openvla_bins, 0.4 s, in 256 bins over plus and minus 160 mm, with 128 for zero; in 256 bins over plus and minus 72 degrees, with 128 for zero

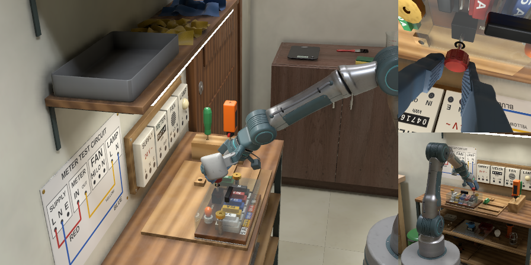R 39 135 1623, -53 60 59, -41 43 -80, 29. Base. Camera 984, -4 -89 -45

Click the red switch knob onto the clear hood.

129 129 129 127 128 127 0 128 128 128
